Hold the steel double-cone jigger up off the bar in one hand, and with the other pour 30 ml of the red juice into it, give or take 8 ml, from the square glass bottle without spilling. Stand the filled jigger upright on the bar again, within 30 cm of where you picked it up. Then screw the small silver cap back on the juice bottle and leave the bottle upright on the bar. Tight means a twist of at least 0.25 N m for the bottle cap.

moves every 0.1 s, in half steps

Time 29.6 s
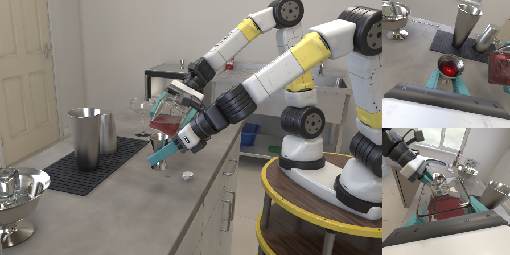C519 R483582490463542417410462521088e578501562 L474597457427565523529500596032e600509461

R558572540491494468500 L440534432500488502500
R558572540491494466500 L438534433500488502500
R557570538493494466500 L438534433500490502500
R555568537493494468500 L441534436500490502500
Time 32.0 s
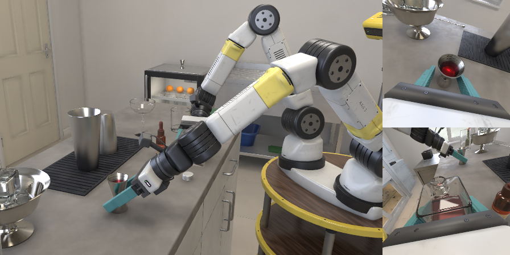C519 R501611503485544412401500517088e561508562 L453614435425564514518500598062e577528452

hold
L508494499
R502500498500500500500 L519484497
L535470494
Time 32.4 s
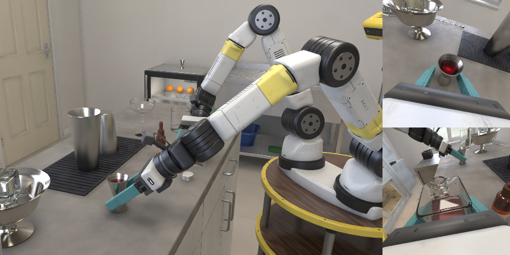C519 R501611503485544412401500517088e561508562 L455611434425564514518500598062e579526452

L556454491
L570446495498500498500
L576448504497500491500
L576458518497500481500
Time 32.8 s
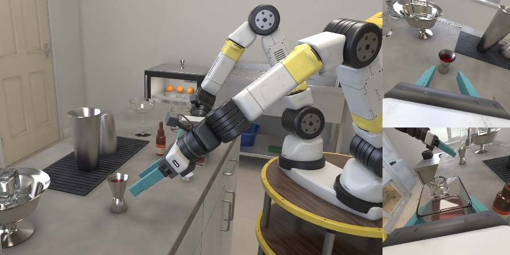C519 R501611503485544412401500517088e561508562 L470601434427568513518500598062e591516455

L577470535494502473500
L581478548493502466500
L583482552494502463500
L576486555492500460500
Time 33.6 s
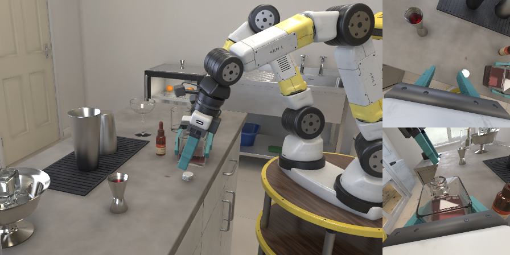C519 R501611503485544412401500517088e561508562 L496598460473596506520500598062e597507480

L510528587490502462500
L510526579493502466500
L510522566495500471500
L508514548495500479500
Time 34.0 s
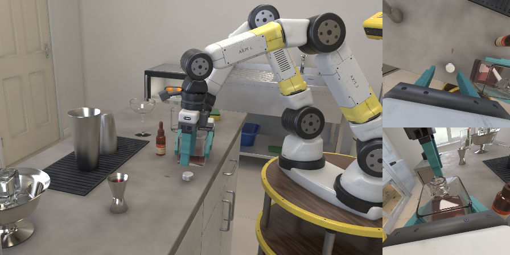C519 R501611503485544412401500517088e561508562 L498603476496600500521501598062e586514492

L506508527498502489500
L505502509
L504500501500500498500
hold
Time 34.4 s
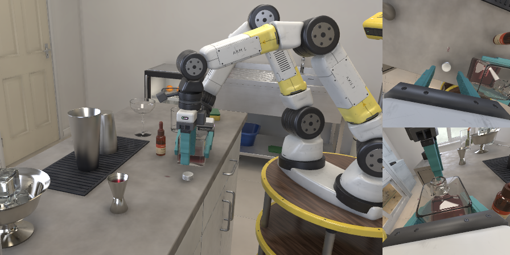C519 R501611503485544411401500517088e561508562 L498604478500600499522501598062e583516494

hold
hold
hold
hold
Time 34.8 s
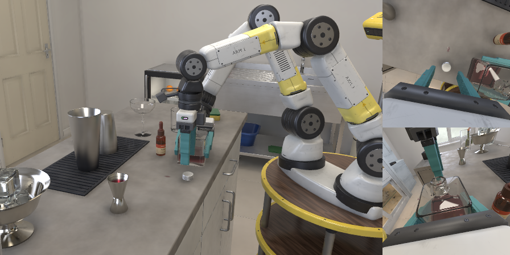C519 R501611503485544411401500517088e561508562 L498604478500600499522500598062e583516494

L502498498
hold
hold
L504510499500500500490
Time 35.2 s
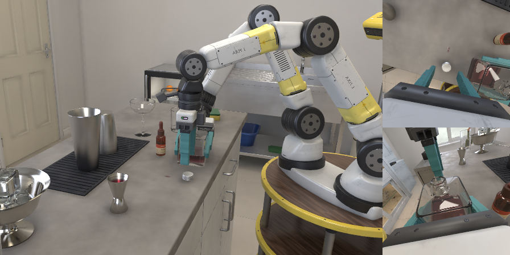C519 R501611503485544411401500517088e561508562 L498604478500600499522501598062e583516494

L504524499
L504540499
L506552499502500502500
L506548499
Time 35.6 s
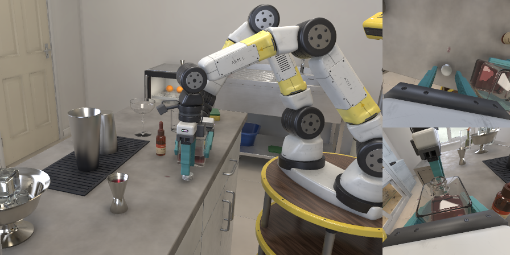C519 R501611503485544411401500517088e561508562 L499614478500600500522500598052e581517494

L504538499
L502524498
L502510498
L504502501
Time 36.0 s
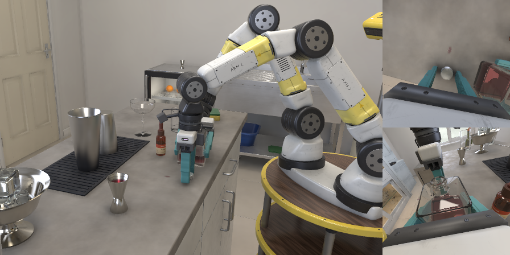C519 R501611503485544411401500517088e561508562 L499619478499600500521500598052e580519495

hold
hold
L502498498500500500460
L502498498500500500460
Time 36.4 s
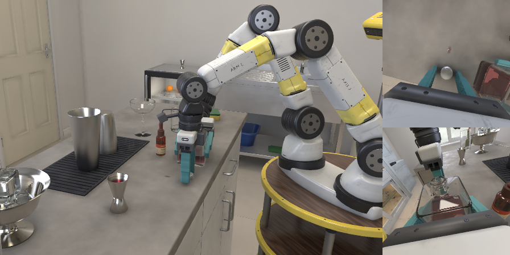C519 R501611503485544411401500517088e561508562 L499619478499600500522500598052e580519495

L502498498500500500460
hold
hold
L504498499500500500460
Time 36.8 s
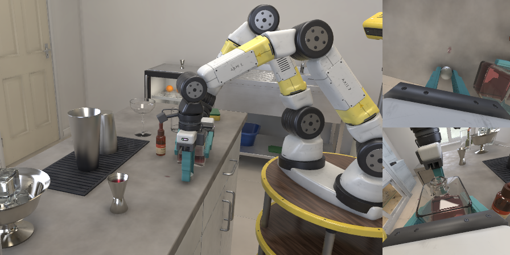C519 R501611503485544411401500517088e561508562 L499619478500600500522500598032e580519495

hold
L502500500
L502500500
hold
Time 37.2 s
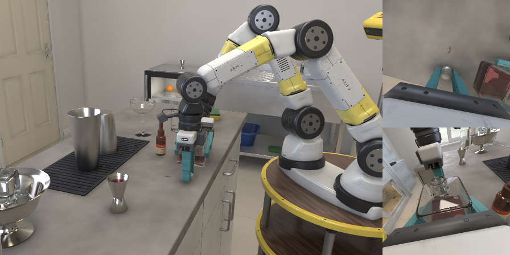C519 R501611503485544411401500517088e561508562 L499619478500600500522500598032e580519495

hold
hold
hold
L504486501
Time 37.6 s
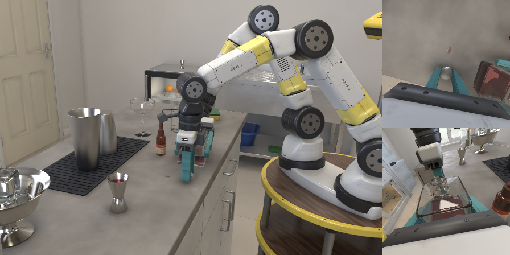C519 R501611503485544411401500517088e561508562 L499619478500600500522500598032e580519495

L503470505
L506444511500502500500
L509422518500504500500
L512408526500504500500
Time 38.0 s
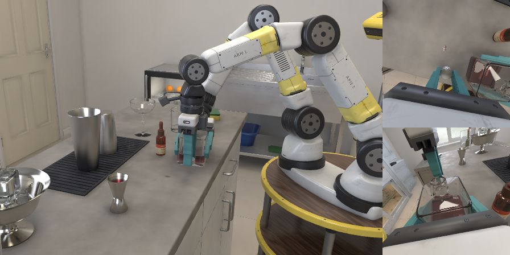C519 R501611503485544411401500517088e561508562 L500605481499600500523500597032e584516495

L515406535500504498500
L518418550500506498500
L524434567500506500500
L527448581500504500500
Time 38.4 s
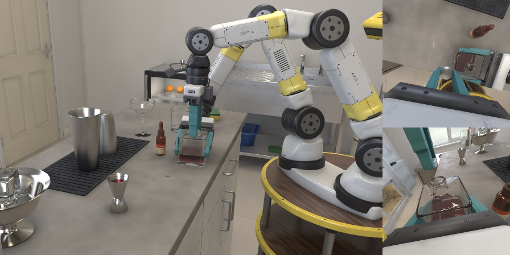C519 R501611503485544411401500517088e561508562 L504588494500600500527500596032e591511498

L529460584500504500500
L525476569500504500500
L519488548
L510498524502502498500
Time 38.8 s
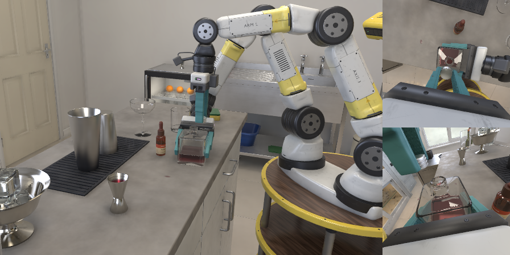C519 R501611503485544411401500517088e560508562 L508583508500600500529500596032e596509502

L505502507
hold
hold
hold
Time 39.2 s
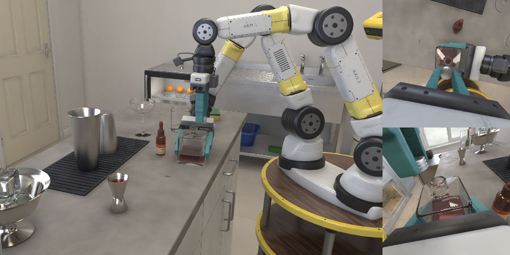C519 R501611503485544411401500517088e561508562 L508584508500600500530499595032e596510502

L495506503500496502500
L485512506500492502500
L479516507498490500500
L477518506500490500500
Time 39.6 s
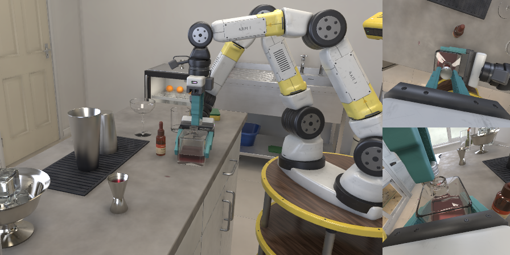C519 R501611503485544411401500517088e561508562 L504587509500600500524500597032e592512504

L485516506500492502500
L496510501
L502512498
L502516498
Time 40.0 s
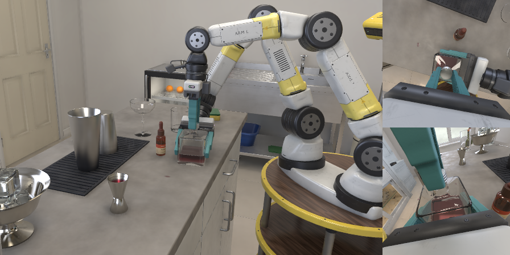C519 R501611503485544411401500517088e560508562 L502591510500600500521501598032e590513506

L502514498
L504508499
L502504498
hold
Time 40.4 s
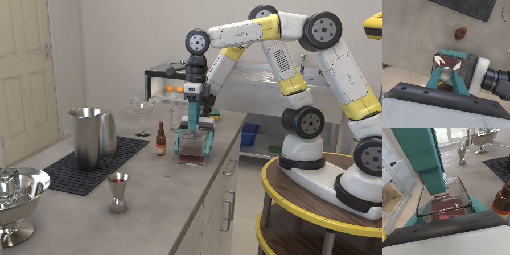C519 R501611503485544411401500517088e560508562 L502592510500600500521500598032e590513506

L502504498
hold
L502504498500508500500
L502504498500546500500
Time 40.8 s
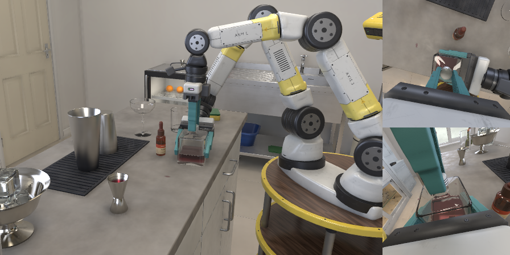C519 R501611503485543411401500517088e560508562 L502592510500600500528500596032e590513505

L504504499500586500500
L504504499498602500500
L504504499498606500500
L504504499500608500500
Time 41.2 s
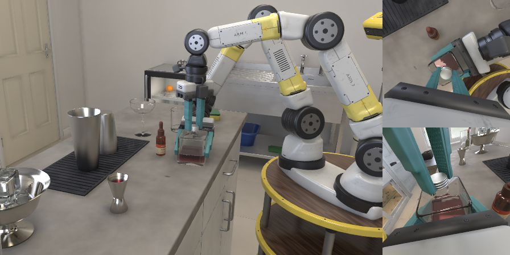C519 R501611503485543411401500517088e560508562 L502592510499600500587501549032e590513500

L504504499500608500500
L505504497498608500500
L505504497498608500500
L503504496500608500500
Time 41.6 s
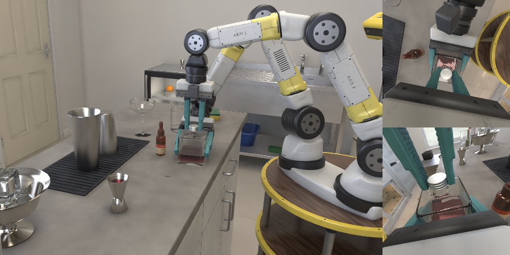C519 R501611503485543411401500517088e560508562 L502592510499600500595500470032e589512495

L503504496500606500500
L503504496498606500500
L503504496498608500500
L503504496500608500500
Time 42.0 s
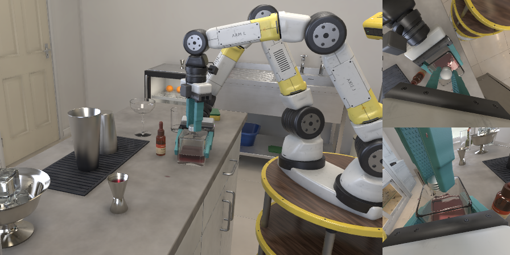C519 R501611503485543411401500517088e560508562 L502592510500600500544500410032e588513490

L503504496500608500500
L503504496498608500500
L503504496498606500500
L503504496500606500500
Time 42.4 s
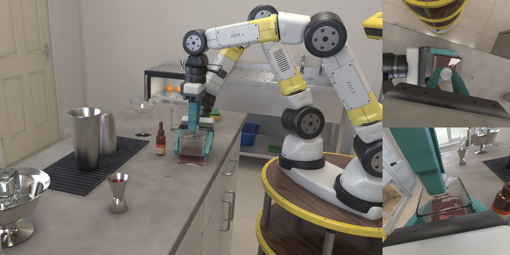C519 R501611503485543411401500517088e560508562 L502592510500600500465500406032e586513485

L501504496500608502500
L501504496498608502500
L501504496498608502500
L500504498498608500500
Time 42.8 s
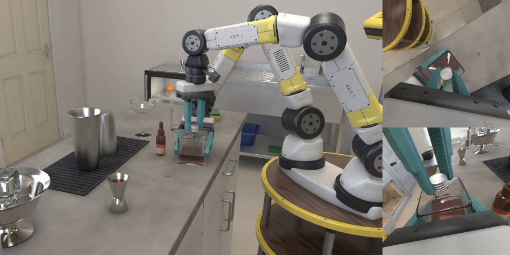C519 R501611503485543411401500517088e560508562 L502592510500600500408500461032e585514480

L500504498498608502500
L500504498500608502500
L502504498500606502500
L502504498500606502500
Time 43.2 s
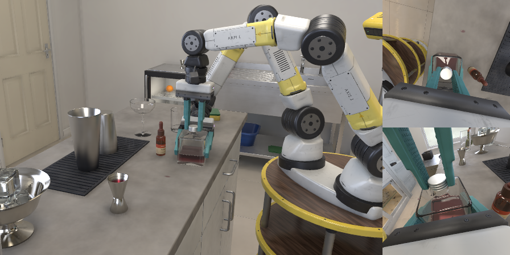C519 R501611503485543411401500517088e560508562 L502592510500600500408500540032e583516475

L502504498500608500500
L502504498500608500500
L502504498500608502500
L502504498500608500500
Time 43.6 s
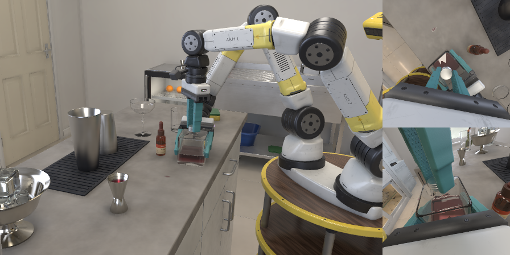C519 R501611503485543411401500517088e560508562 L502592510500600500466500594032e581518471

L502504498500608500500
L502504498500606500500
L502504498500600500500
L502502498500566500500
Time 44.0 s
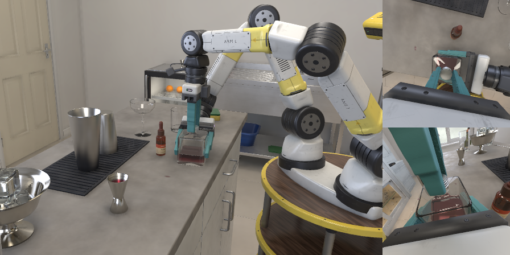C519 R501611503484543411402500518088e561508562 L502593510499600500537500593032e579521466

L504502499
hold
hold
L507504497500518500500e481522477
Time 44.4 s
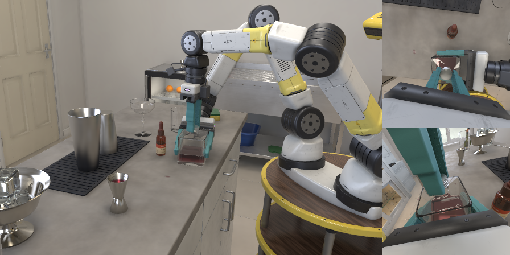C519 R501611503484543411402500518088e561508562 L502593510499600500543501590032e578522465

L507504497500530500500e465548452
L505502497500522500500e468542460
hold
L502502498
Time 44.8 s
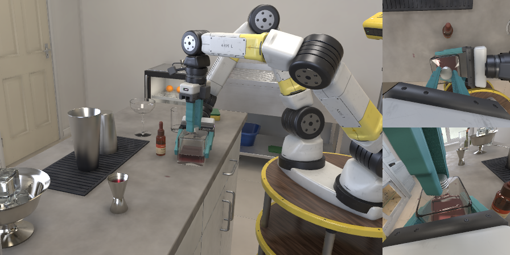C519 R501611503484543411402500518088e561508562 L502593510499600500553501585031e574528459

hold
R502502498504496501522 L502502498500504500519
hold
hold
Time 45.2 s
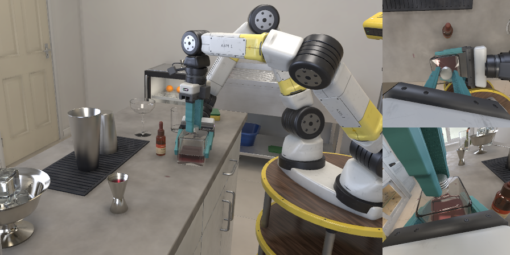C519 R501611503484543411402500518090e561508562 L502593510499600500553501585046e574528459

hold
hold
hold
R504496501 L504496499
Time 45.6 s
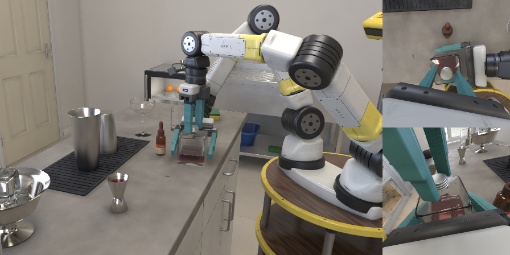C519 R501611503485545412401500517110e561508562 L502593510499600500554501584050e574528458

R506490513500500500500 L504488499
R507482530 L504474499500498500500
R512472553 L504452501500492500500
R515462573 L502436500500484500540
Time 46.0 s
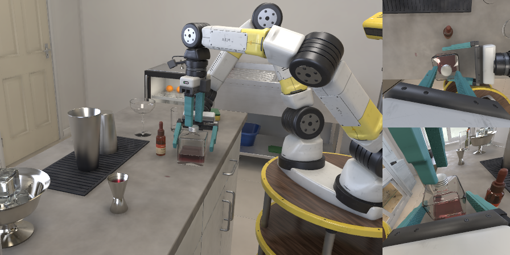C519 R502607512485544412401500517110e564506565 L502585510499600500550500586050e575527460

R517456584 L502428498500476500500
R517456586 L502430498500472500500
R515462571 L504446499500478500500
R512472553 L504466499500486500500
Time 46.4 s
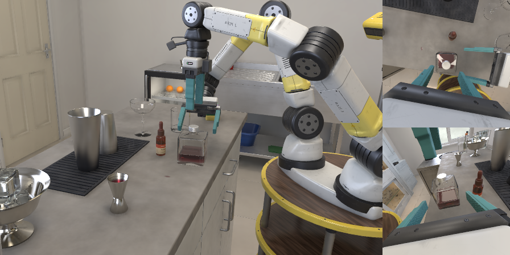C519 R505598529485544412401500517110e573504570 L502572510500600500535500594080e576524465

R508484528 L502484498500492500500
R504492511
hold
hold
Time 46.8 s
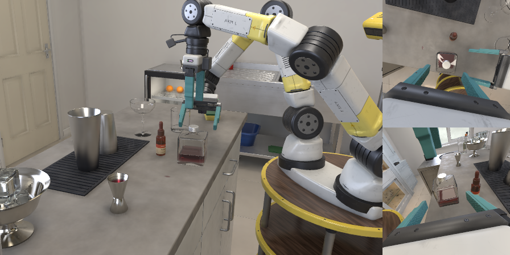C519 R506597532485544412401500517110e574503571 L502571510500600500532500595090e576524466

hold
hold
hold
R503498496
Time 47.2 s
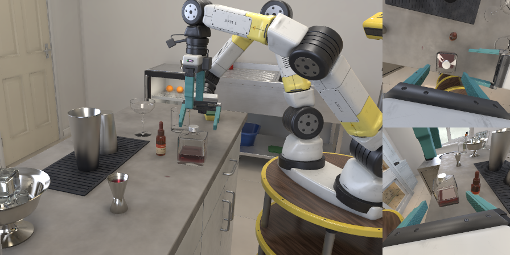C519 R506597532485544412401500517110e574503570 L502571510500600500532500595090e576524466

hold
hold
hold
hold
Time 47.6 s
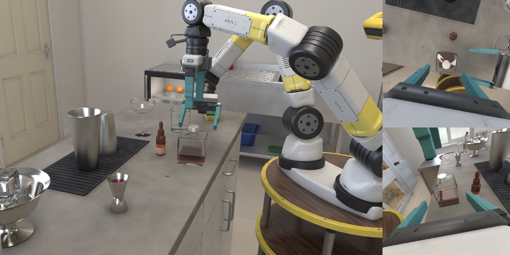C519 R506597531485544412401500517110e574503570 L502571510500600500532500595090e576524466

hold
hold
hold
hold
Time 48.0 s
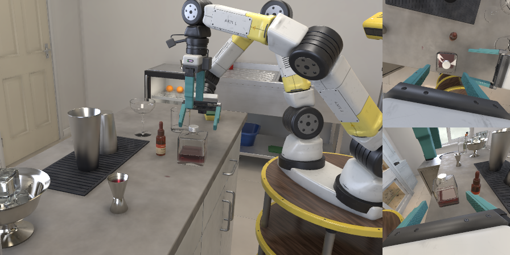C519 R506597531485544412401500517110e574503570 L502571510500600500532500595090e576524466

hold
hold
hold
hold
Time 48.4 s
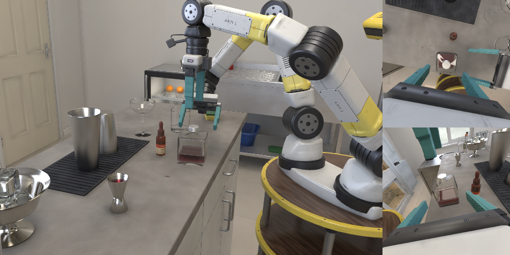C519 R506597531485544412401500517110e574503570 L502571510500600500532500595090e576524466

hold
hold
hold
hold
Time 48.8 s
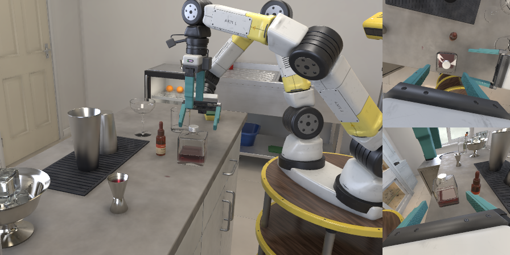C519 R506597531485544412401500517110e574503570 L502571510500600500532500595090e576524466

done
